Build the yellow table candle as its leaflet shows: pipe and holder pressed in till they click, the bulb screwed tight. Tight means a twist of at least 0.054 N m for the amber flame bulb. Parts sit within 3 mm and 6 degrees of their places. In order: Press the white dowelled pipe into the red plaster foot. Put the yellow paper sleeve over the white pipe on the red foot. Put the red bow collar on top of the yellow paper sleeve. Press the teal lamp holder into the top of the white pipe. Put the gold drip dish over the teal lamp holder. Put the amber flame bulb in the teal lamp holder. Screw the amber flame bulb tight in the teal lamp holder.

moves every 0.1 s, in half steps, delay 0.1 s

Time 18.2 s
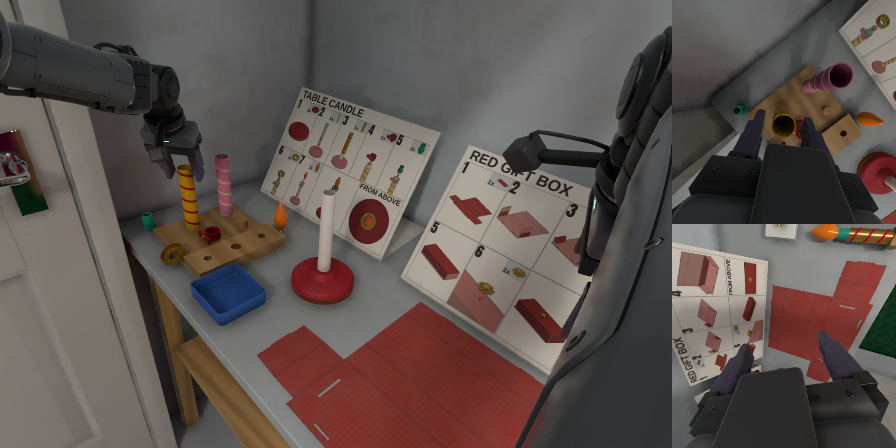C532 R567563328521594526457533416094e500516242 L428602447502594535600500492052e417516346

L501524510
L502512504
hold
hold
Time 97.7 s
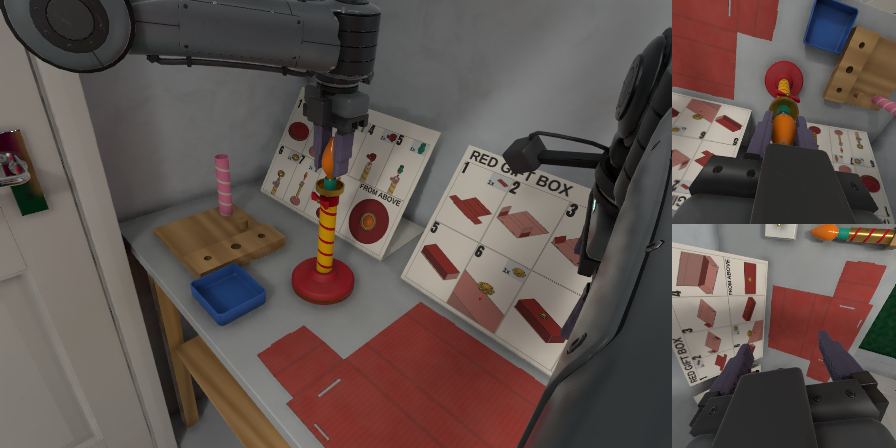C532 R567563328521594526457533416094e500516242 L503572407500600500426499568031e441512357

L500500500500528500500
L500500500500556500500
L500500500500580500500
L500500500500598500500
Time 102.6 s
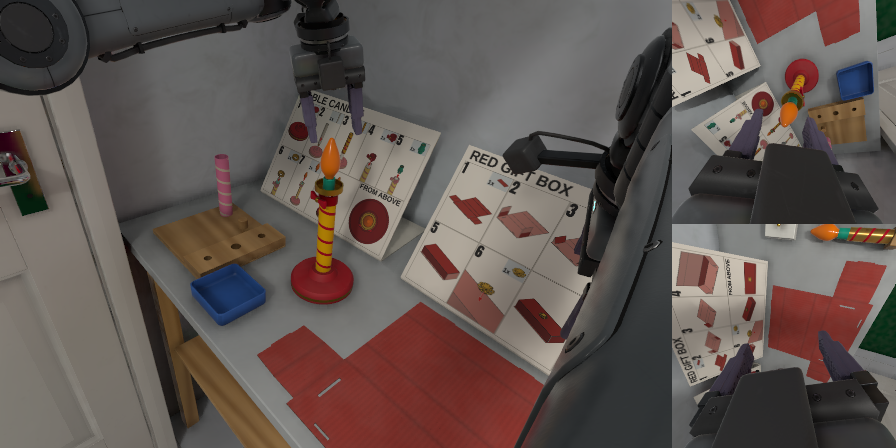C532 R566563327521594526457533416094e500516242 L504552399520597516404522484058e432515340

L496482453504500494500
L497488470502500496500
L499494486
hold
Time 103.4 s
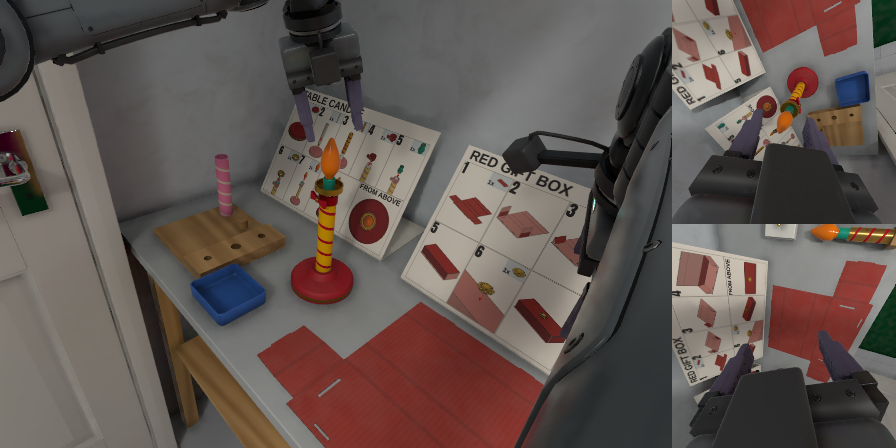C532 R566563328521594526457533416094e500516242 L503550392523596518405526484058e427516336

hold
hold
hold
hold
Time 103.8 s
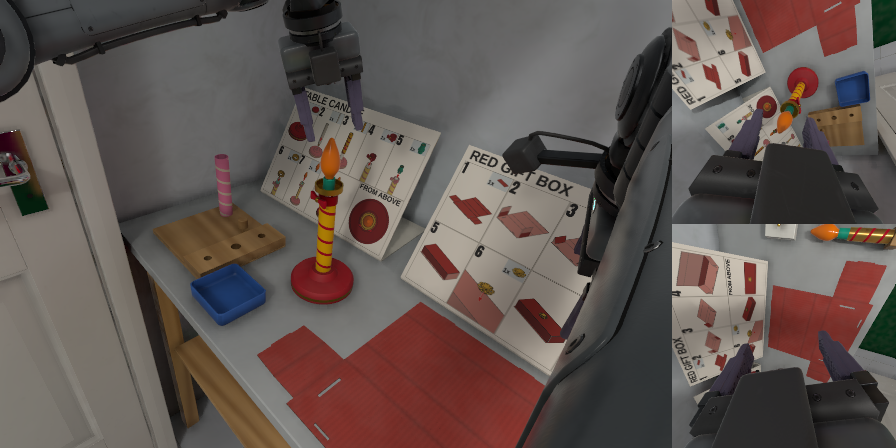C532 R567563328521594526457533416094e500516242 L503550392523596518405526484058e427516336

hold
hold
hold
hold
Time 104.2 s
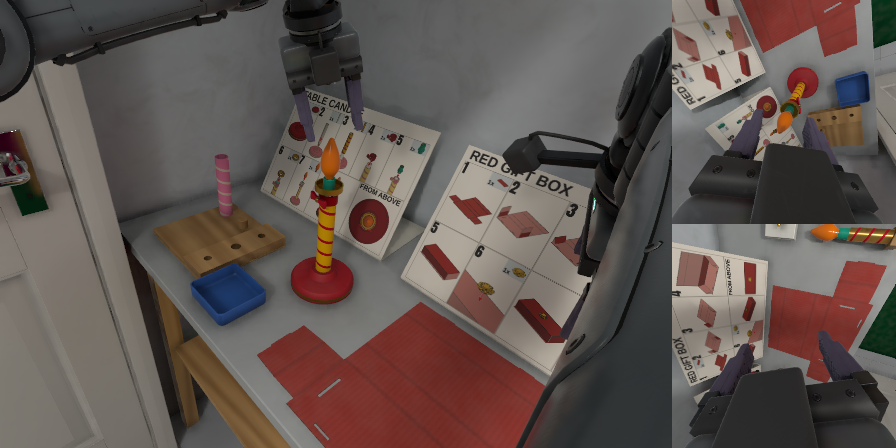C532 R567563328521594526457533416094e500516242 L503550392523596518405526484058e427516336

done
